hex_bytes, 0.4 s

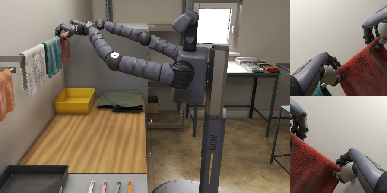R -506 225 1888, -74 67 -6, -67 -74 -6, 17, tips 15 25 125, 21 57 127, 3 56 127, -13 57 123, -28 51 110. L -503 228 1716, -70 67 23, 64 74 -22, 16, tips 16 -27 125, 21 -61 126, 4 -55 127, -13 -51 123, -28 -50 109. Base. Camera 731, 0 33 94, 100 -1 0

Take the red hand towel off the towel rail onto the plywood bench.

7F88037D4800800800FAC80080080080080080080080080080080080080080080080680775F80B7FC803FD7800800800800800800800800800800800800800800800800800800
